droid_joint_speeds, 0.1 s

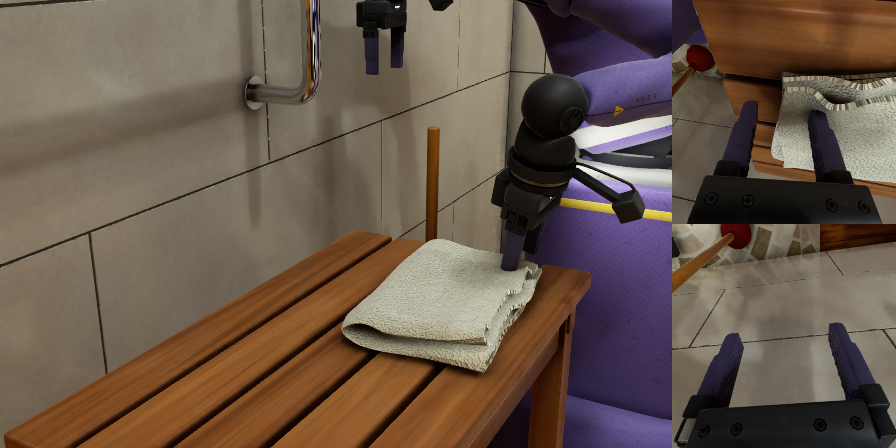R joints 109 3 -80 96 -92 100 -88, 370 72 644, 0 0 -100, 0 100 0, 68. L joints -46 0 66 125 74 -85 -56, 57 336 485, 20 -18 -96, 12 98 -16, 40. Torso joints 18. Camera -207 1156 808, 50 -80 -32, -85 -52 -2

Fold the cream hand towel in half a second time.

[0.00, 0.00, 0.00, 0.00, 0.00, 0.00, 0.00, 0.00, -0.15, -0.05, 0.18, 0.24, 0.20, -0.11, 0.11, 0.42, 0.000]
